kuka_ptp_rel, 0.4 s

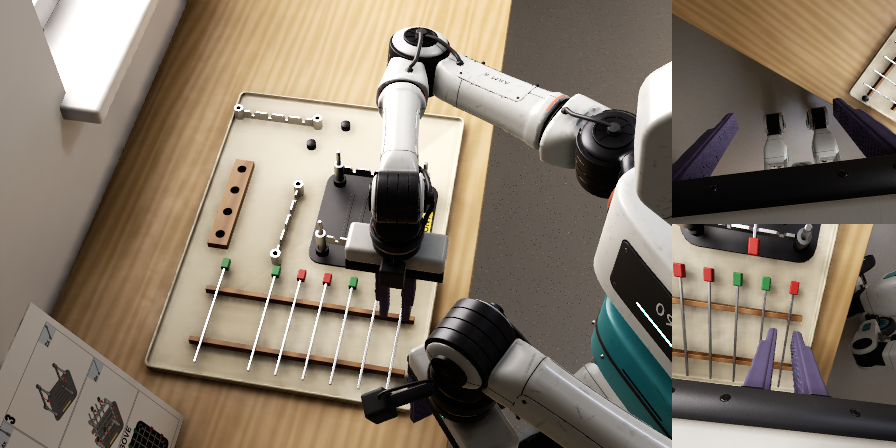R joints 80 68 -69 129 -86 102 8, 345 -280 68, 0 -1 -100, -79 61 0, 20. L joints 128 11 -100 75 -53 98 -116, 441 24 262, 0 0 -100, 0 -100 0, 128. Torso joints 258. Camera 704 362 1260, -24 -55 -80, -90 44 -4

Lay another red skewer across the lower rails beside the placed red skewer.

R: PTP_REL {A1 -5.08, A2 -2.87, A3 -3.41, A4 -0.53, A5 -6.99, A6 -4.54, A7 1.53}
L: PTP_REL {A1 -0.06, A2 0.05, A3 -0.03, A4 0.00, A5 -0.03, A6 -0.03, A7 -0.06}
